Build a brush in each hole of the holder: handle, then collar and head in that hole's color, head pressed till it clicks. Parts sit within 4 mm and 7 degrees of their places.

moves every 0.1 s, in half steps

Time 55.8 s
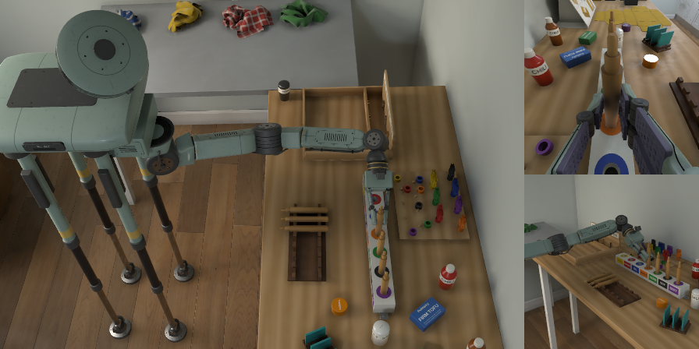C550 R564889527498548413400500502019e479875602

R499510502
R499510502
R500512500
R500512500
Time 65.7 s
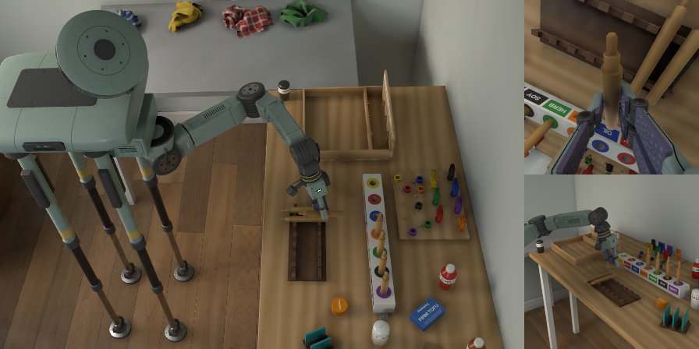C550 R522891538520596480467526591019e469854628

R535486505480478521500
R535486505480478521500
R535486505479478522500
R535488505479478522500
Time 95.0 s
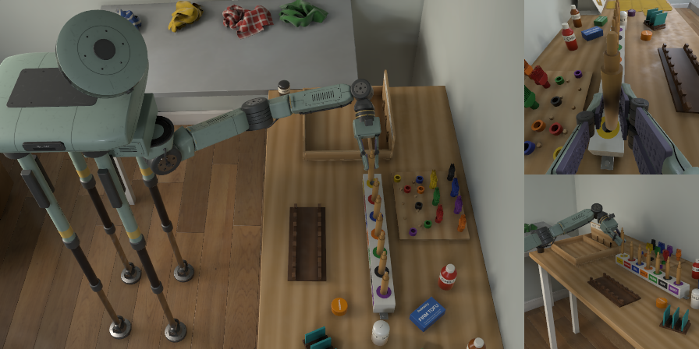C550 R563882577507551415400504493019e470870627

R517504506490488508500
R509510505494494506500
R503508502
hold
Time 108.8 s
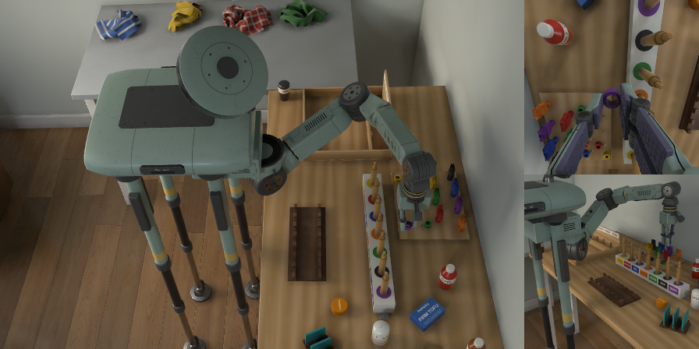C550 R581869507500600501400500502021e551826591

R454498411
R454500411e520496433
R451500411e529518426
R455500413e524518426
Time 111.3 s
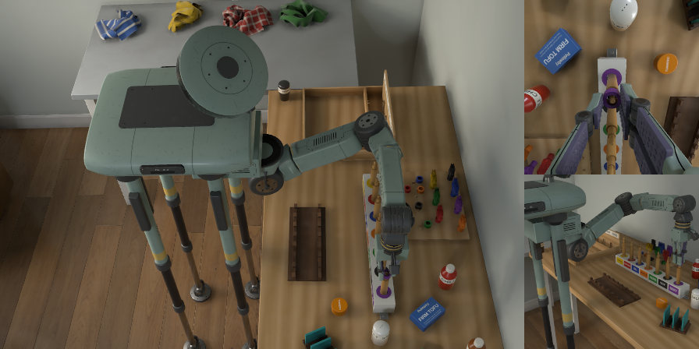C550 R563876474500600500400500502021e559829563

R499510502
R500510500
R500510500
R500510500
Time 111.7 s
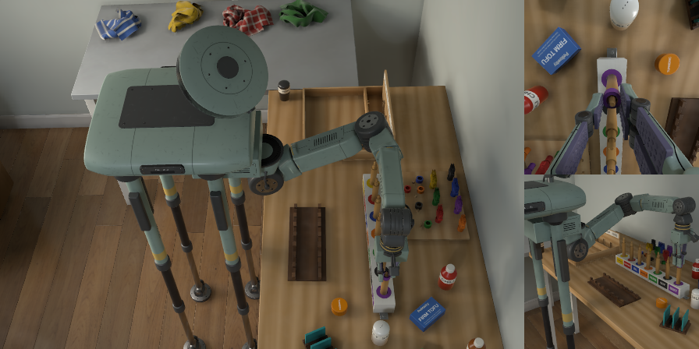C550 R563878474500600500400500502021e560830563

R500510500
R500510500
hold
R500500500
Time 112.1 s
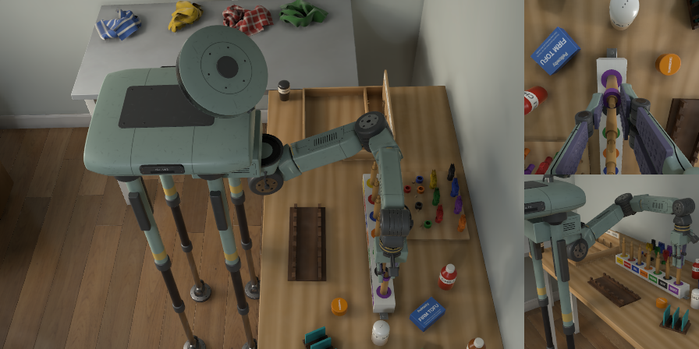C550 R563879474501600500400501502021e560830563

hold
hold
hold
hold
hold
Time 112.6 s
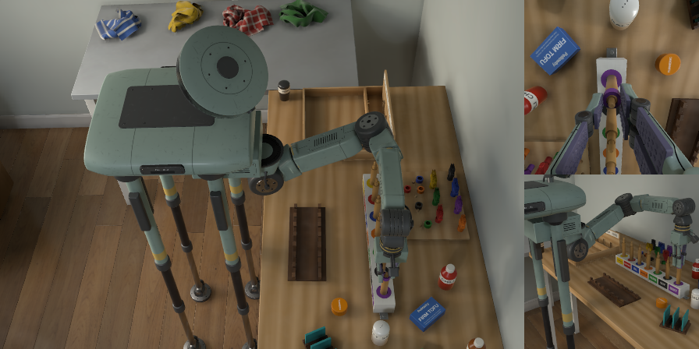C550 R563879474500600500400500502021e560830563

R500500500500500500512
hold
hold
hold
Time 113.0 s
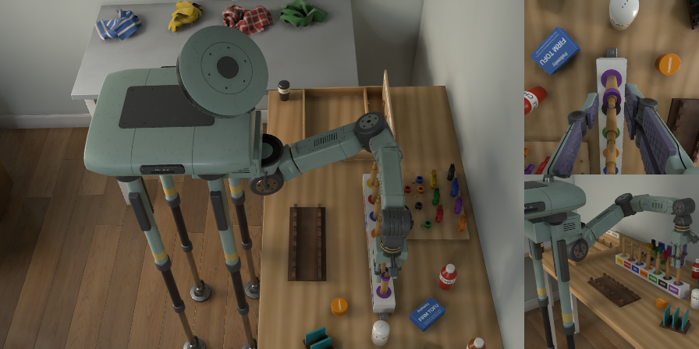C550 R563879474500600500400500502033e560830563

R500494500
R500484500
R502468504
R504448509
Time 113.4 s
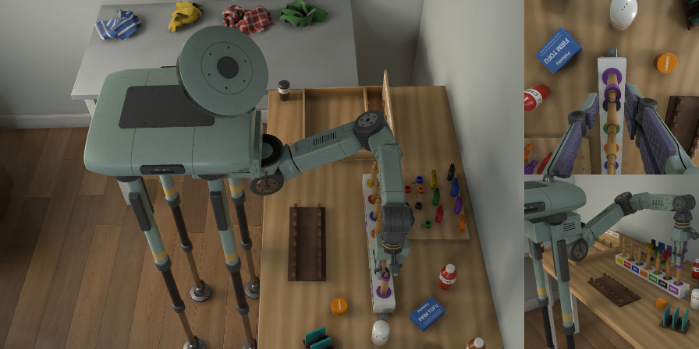C550 R563874474500600500400500502033e559829563

R513448532
R530468563
R541490586
R543500594
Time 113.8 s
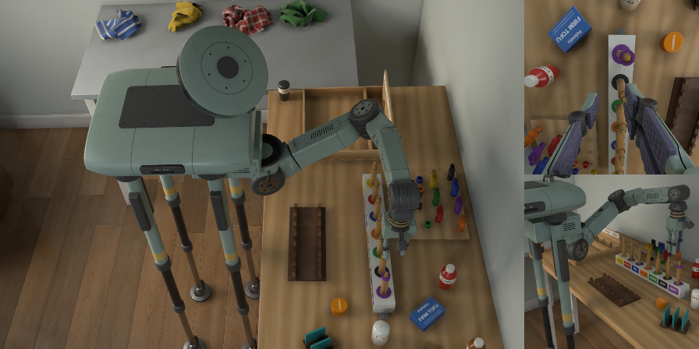C550 R570868489500600500400500502033e557827574

R543502594
R543502594
R544508593
R542514592
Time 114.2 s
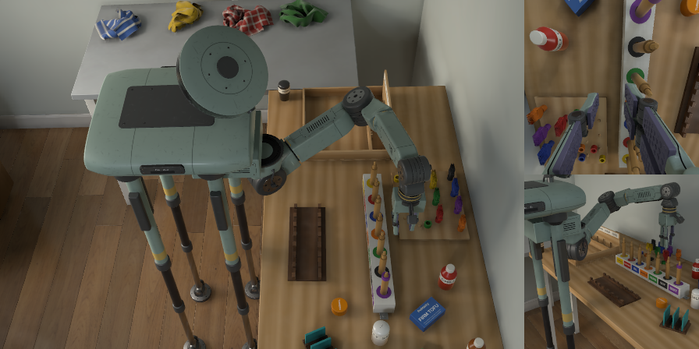C550 R579869509500600499400500502033e553831591

R542522589
R540532588
R539542585
R538548580
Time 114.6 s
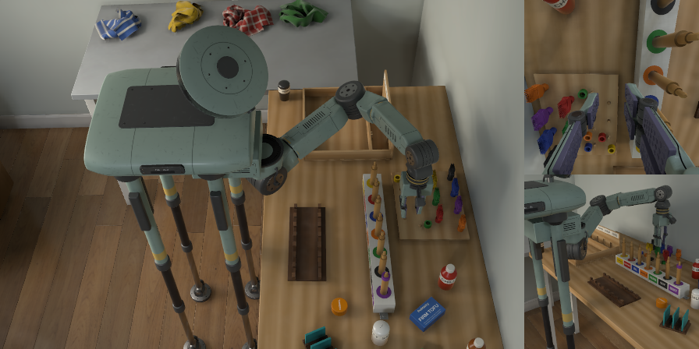C550 R588877528500600500400500502033e549837605

R536556579e469512551
R535560573e467506546
R533562572
R533564572
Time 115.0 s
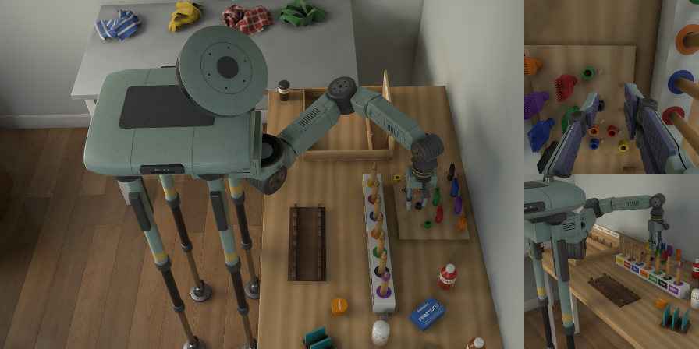C550 R596890545500600500400500502033e543842615

R531560568
R527552559
R521540546
R513526529
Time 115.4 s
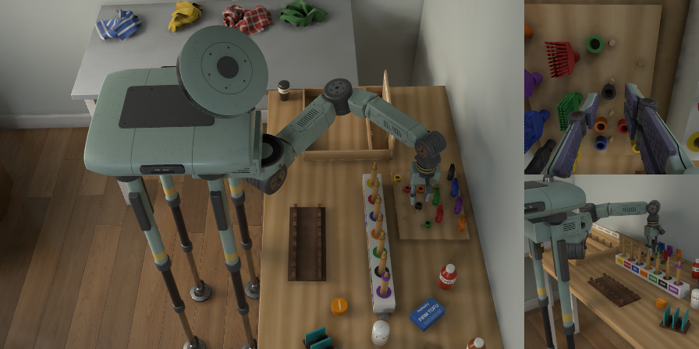C550 R601901556500600500400500502033e539849621

R507514516
R504504505
hold
hold
hold
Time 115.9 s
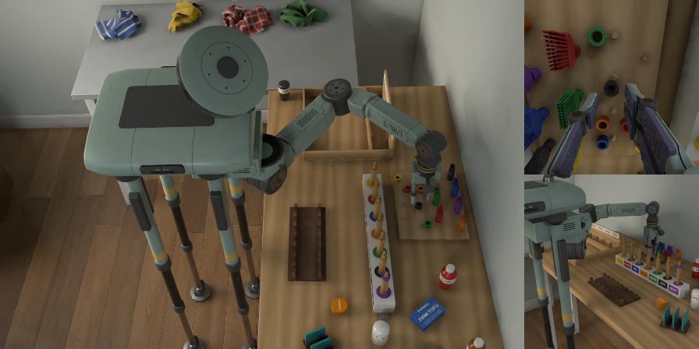C550 R602902558500600500400500502033e539850622

R498508499
R499518497
R501528498
R501530498
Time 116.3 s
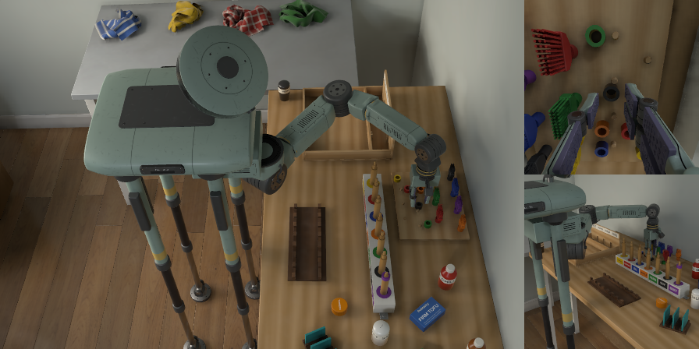C550 R602906557500600500400500502033e539851622

R499526497
R498520499500500500481
R500512500
R500506500
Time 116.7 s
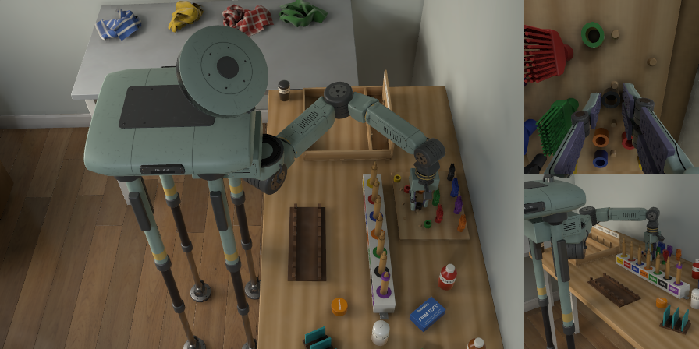C550 R602910557500600500400500502024e539853622

hold
hold
hold
hold
R500502500500500500490
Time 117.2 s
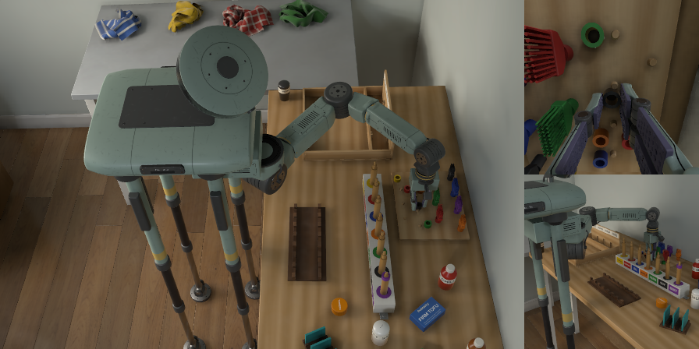C550 R602910557500600500400500502022e539853622

hold
hold
R500490500
R500474500
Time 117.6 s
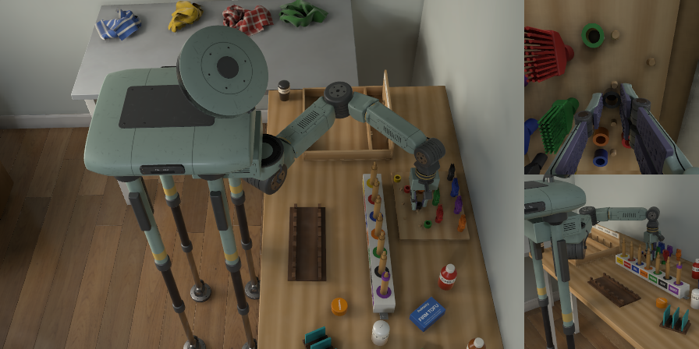C550 R602908557500600500400500502022e539853622

R500446500
R500424500
R499406494
R494398487
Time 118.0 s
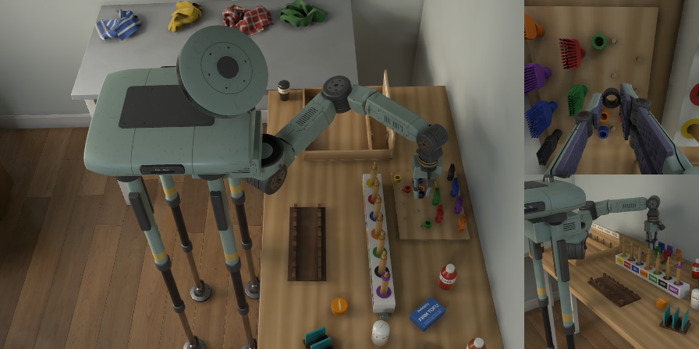C550 R601891556500600500400500502022e539845621

R483398473
R475406457
R463424438
R457442422
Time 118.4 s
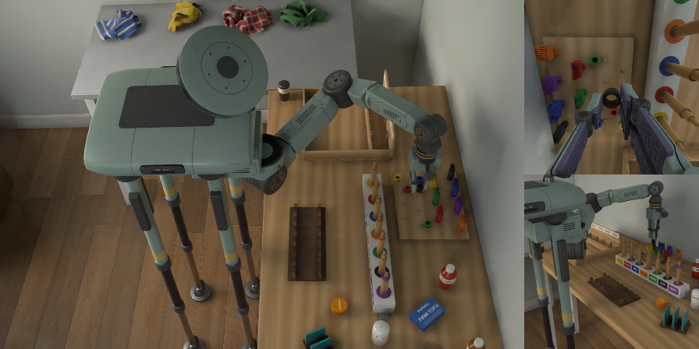C550 R596874548500600500400500502022e540834615

R450466413
R445480405
R445492405
R445498405
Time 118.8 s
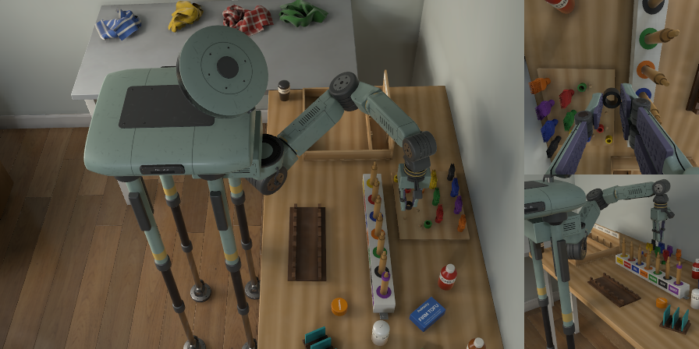C550 R583868525500600501400500502022e544828605

R447500406
R447500406
R444500404e534502437
R446500408e539516432
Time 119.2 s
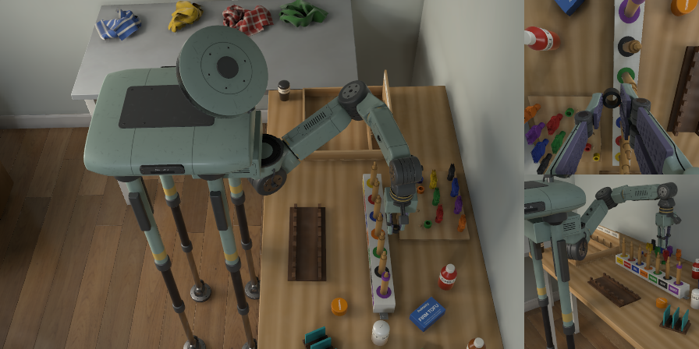C550 R571868504500600501400500502022e550825592

R452502417e529506433
R460502428
R473508453
R488514478
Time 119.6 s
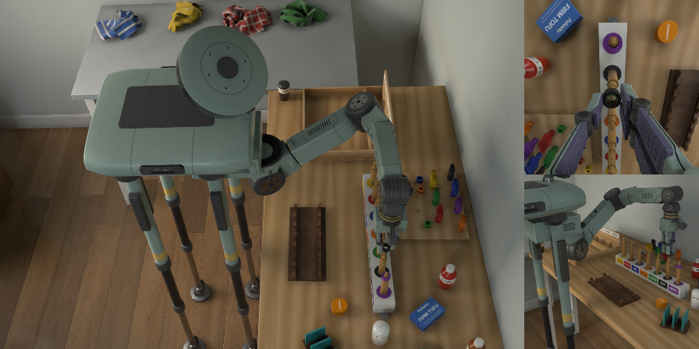C550 R564870491500600501400500502022e555825579

R497512493
hold
hold
hold
R501502503
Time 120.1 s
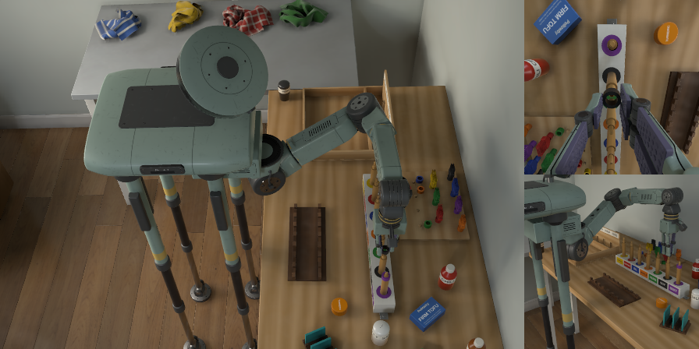C550 R563871491500600500400500502022e555826579

R501506503
R501508503
R499508502
R500510500
